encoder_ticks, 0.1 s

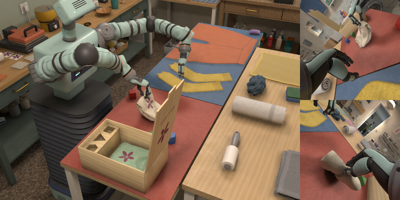R joints 127 35 -106 122 78 -77 140, 439 29 113, 11 2 -99, 98 18 11, 2, tips 13 29 105, 18 43 106, 4 44 106. L joints 59 77 -42 94 137 -76 -25, 521 276 122, 3 -8 -100, -34 94 -9, 31, tips 13 -18 104, 18 -61 105, 3 -61 105. Torso joints 220. Base. Camera 1076 -1083 1004, -39 71 -58, 89 46 -3
3488,2442,836,3438,2940,1172,3637,2,13,29,105,18,43,106,4,44,106,2722,2929,1569,3122,3612,1188,1761,31,13,-18,104,18,-61,105,3,-61,105,220,0,0,2048

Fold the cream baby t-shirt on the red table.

3515,2459,839,3406,2980,1209,3571,0,16,57,93,15,25,97,4,35,101,2723,2930,1570,3123,3613,1187,1762,31,13,-18,104,18,-61,105,3,-61,105,219,0,0,2048
